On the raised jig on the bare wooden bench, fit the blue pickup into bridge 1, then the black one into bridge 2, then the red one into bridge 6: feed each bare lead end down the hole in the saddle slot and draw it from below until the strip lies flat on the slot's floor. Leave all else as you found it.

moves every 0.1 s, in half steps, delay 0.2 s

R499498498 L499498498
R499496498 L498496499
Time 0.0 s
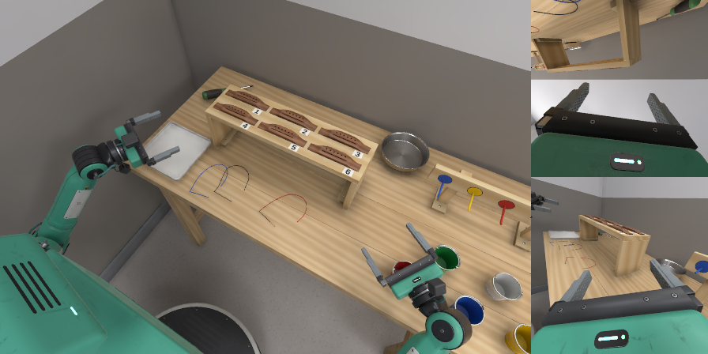C558 R567684322462507592586466538110e537738219 L426670397583507555450467580110e323732334

R499488498e501490502 L498490499e500492500
R498478499e501480502 L499480498e502482499
R498472499e498472501 L499472498e502472499
R499466498e498466501 L498464499e500466500
R499456498e502460501 L498456499e501460502
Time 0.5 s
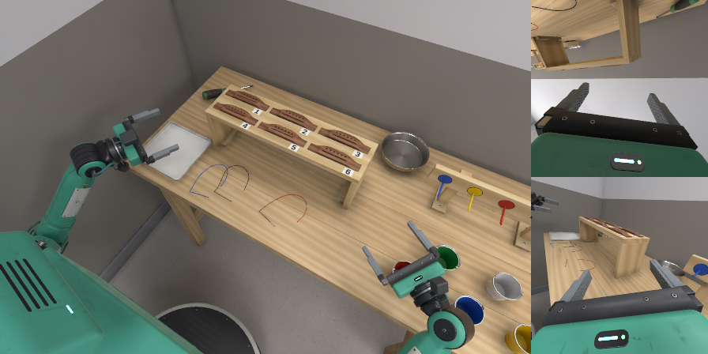C558 R566680322462507592586466538110e537734219 L426666396583507555450467580110e323728334

R498448499e505456503 L499450498e502456508
R498448499e505454503 L499450498e503454510
R499454498e504456501 L498454499e502458506
R499458498e502460501 L498456499e501460502
R499458498e501460502 L499458498e501460502
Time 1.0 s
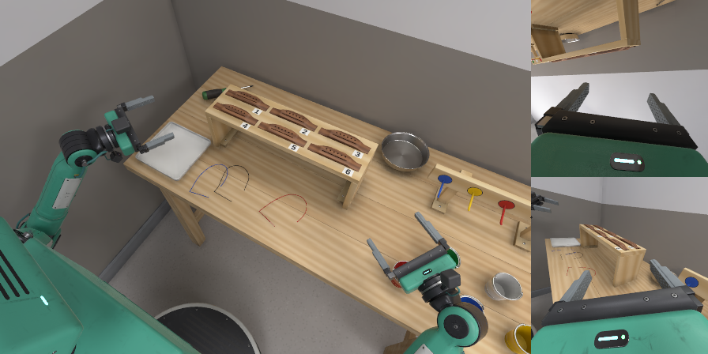C558 R567667322462507592586466538110e538722219 L426653397583507555450467580110e323716335

R499460498e499460502 L499460498e502462499
R498460499e501460502 L499460498e502460499
R498458499e501460502 L498458499e501460502
R499458498e501460502 L498458499e501460502
R499460498e500460500 L498462499e501462498
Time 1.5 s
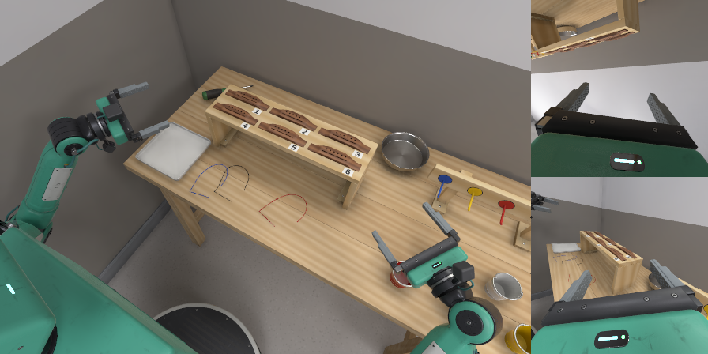C558 R567656323462507592586466538110e538711219 L426642397583507555450467580110e323705335

R499458498e500460500 L499460498e502460499
R498460499e501460502 L499458498e500460500
R498458499e501460502 L499458498e501460502
R498460499e501460502 L498460499e500460500
R499458498e501460502 L498458499e500460500
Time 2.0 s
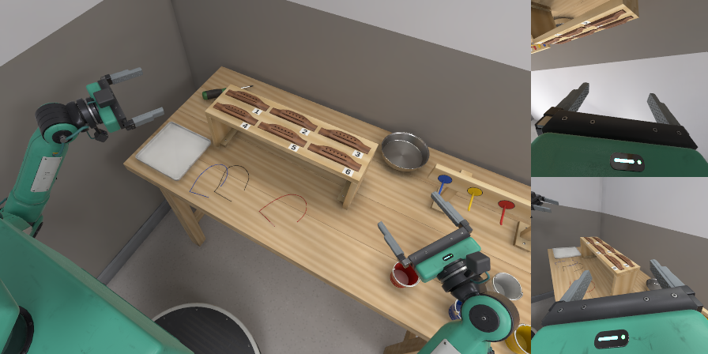C558 R567645323462507592586466538110e538700219 L426631397583507555450467580110e323694335

R499458498e501460502 L498458499e502460501
R499458498e501460502 L499458498e502460501
R499458498e501460502 L499460498e502460499
R498458499e501460502 L499458498e500460500
R498458499e500460500 L498458499e500460500
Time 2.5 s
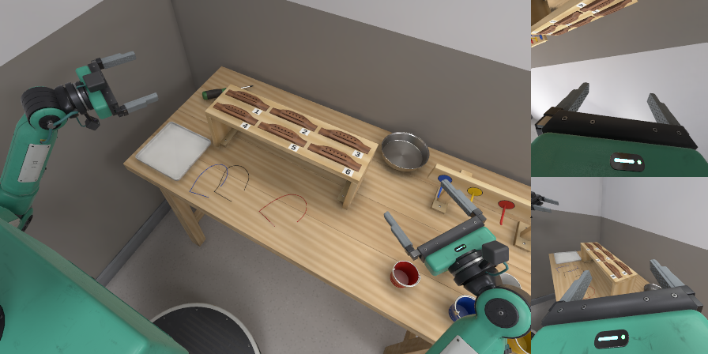C558 R567633323462507592586466538110e538688219 L426620397583507555450467580110e323683335

R498458499e500460500 L497458497e501460502
R499458498e501460502 L497458497e502460501
R499458498e501460502 L499458498e502460501
R499462498e498460501 L499462498e501462498
R497470497e494464500 L498470499e499464490
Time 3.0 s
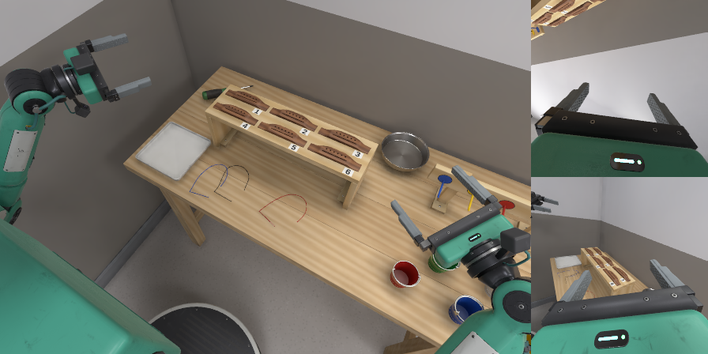C558 R567622323462507592586466538110e538677219 L426608397583507555450467580110e323671335

R497478497e494474500 L498480499e498474492
R499486498e501486502 L498488499e499488498
L499494498
hold
hold
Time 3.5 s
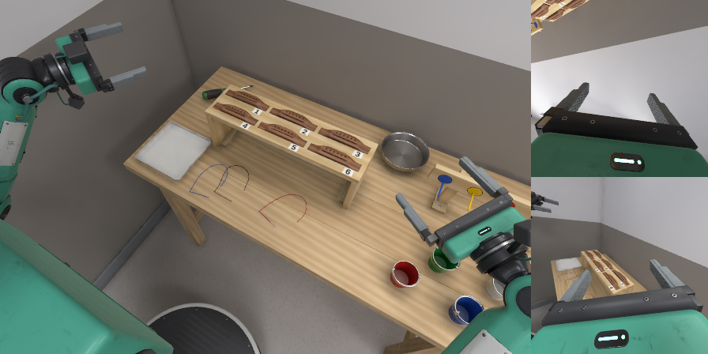C558 R567617323462507592586466538110e537671219 L426604397583507555450467580110e323666333

R497496497
hold
hold
L503494495499502498500
L511490488498506492500e502498506
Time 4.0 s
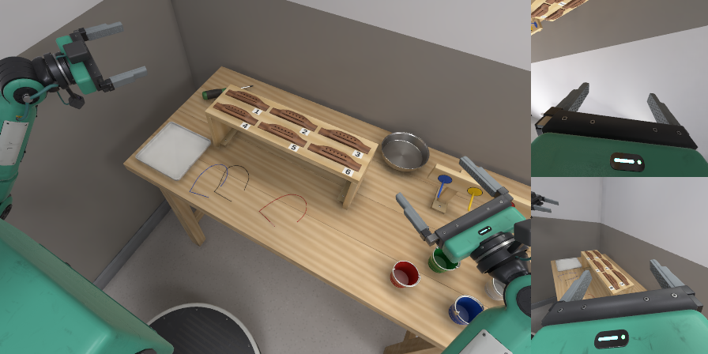C558 R567617322462507592586466538110e537671219 L426604397583507555450467580110e323666334

L522484481496512487500e502498508
L530478473495518481500e505496511
L536470465491522477500e508496514
L540462457488524472500e509494518
L543456452484528465500e510494520
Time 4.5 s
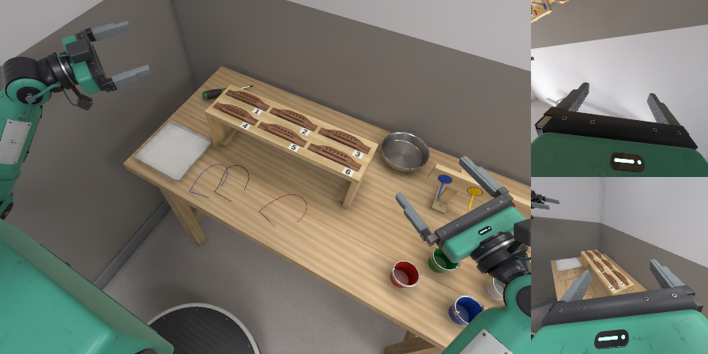C558 R567617322462507592586466538110e537671219 L433599391590497543457478588110e324665336

L542450449478534460500e510492522
L537442448475536457500e511490524
L529438450468536455500e512488526
L523436456462538453500e512488528
L515436466457538450500e513486530
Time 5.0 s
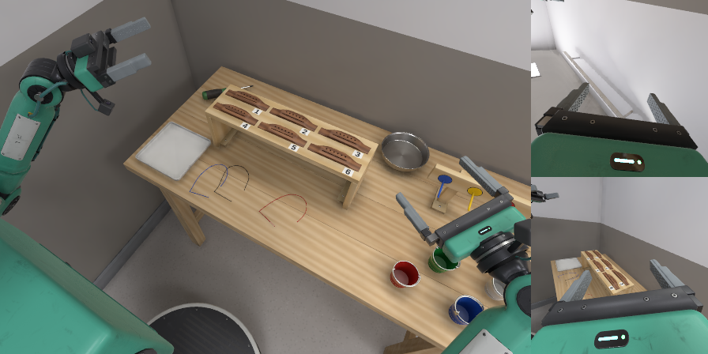C558 R567617323462507592586466538110e537671219 L444585378593469518485512598110e327663342

L507440481449536452500e513486532
L504446499443534452500e516484533
L502458516435532454500e518484532
L504474536428528458500e521486531
L507494554422524460500e521484531
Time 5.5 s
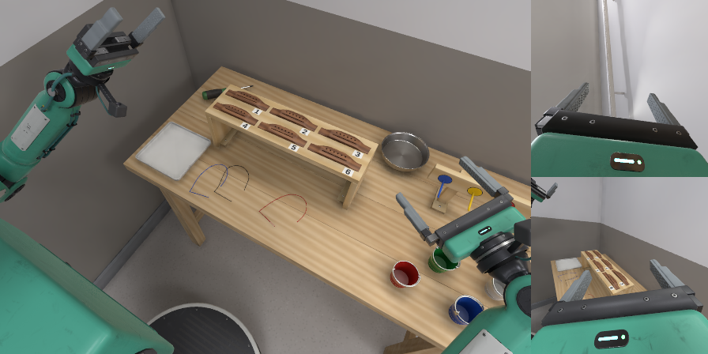C558 R567617323462507592586466538110e537671219 L447570375576437516532557576110e331659351

L512522570417518465500e519482532
L518550578415512472500e515480531
L523578581413506479500e514474534
L526604576411500488500e513472532
L523630566412494496500e513472532
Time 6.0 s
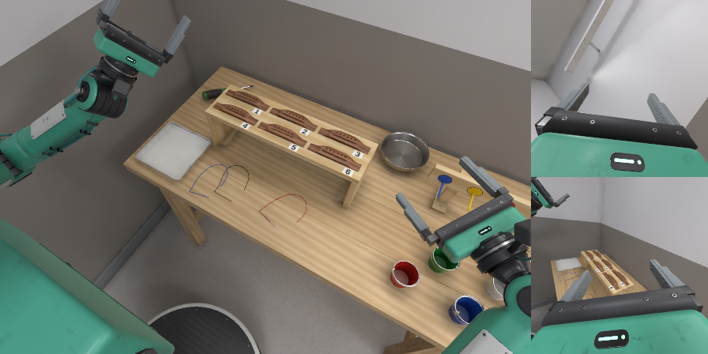C558 R567617322462507592586466538110e537671219 L452580395561444556561578510110e336653359

L517650551411488502500e513472532
L506664536415482510500e515472529
L498682515418478517500e519480524
L494702493415474522500e530492518
L496674478420476517500e542502515
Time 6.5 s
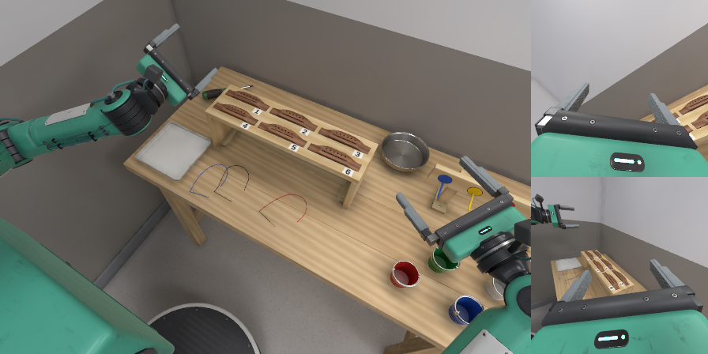C558 R567617322462507592586466538110e537671219 L456624408551509586562566457110e339647366

L505612474430480503500e544504515
L513568471438482495500e546502514
L513550467444482493500e543500513
L512540463449484496500e539500512
R498498499 L512532461454486499500e536500510
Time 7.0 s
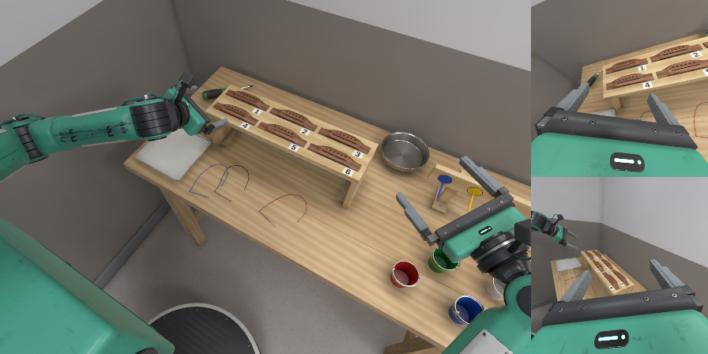C558 R567617322462507592586466538110e537671219 L458655401535563569570532436110e350648369

L510524462458488499500e533500507
L508520462463490500500e526500505
L505514465469492501500e524500506
L504508470475492501500e520500505
L503506474480494502500e520498505
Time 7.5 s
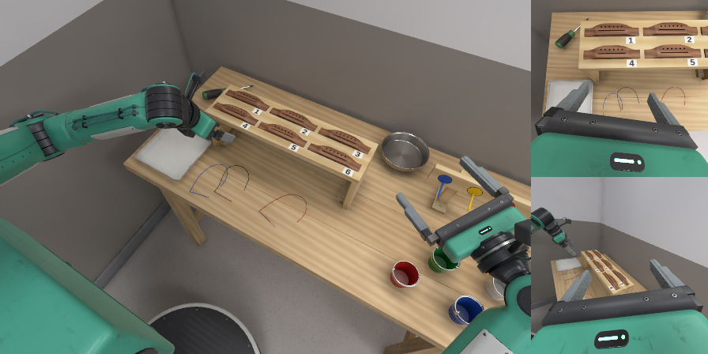C558 R567617322462507592586466538110e537671219 L461662391528585544578507437110e358648371

L501504481484496502500e516498504
L500502485490498501500e511500501
L500498492494500502500
L497498497498500501500
L498498499
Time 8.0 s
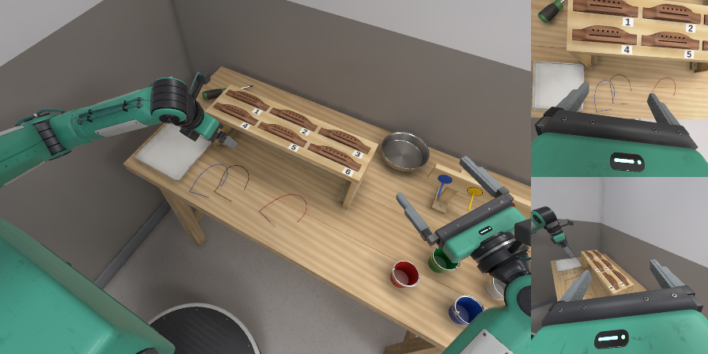C558 R567617323462507592586466538110e537671219 L461664386525591534580500440110e361648372

hold
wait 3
L496498499
L495496497
hold
hold
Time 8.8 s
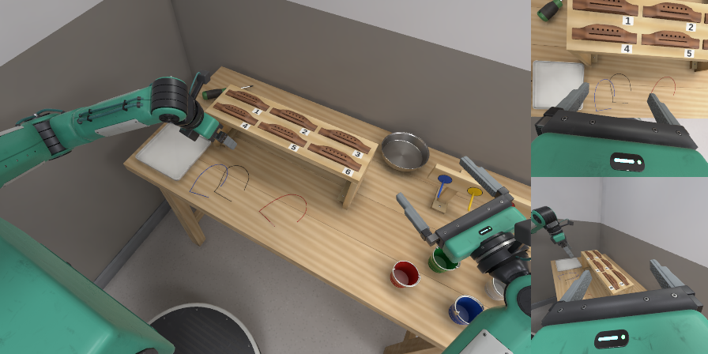C558 R567617322462507592586466538110e537671219 L461663386525591534580500440110e361647372

R491502507498498499500 L494508502500502500460
R485510519496496499500 L488520503500506500460
R473518535492494500500 L479536506500512500460
R460528551487492499500 L471552506500516500460
R452536564485490498500 L463566509499520498467
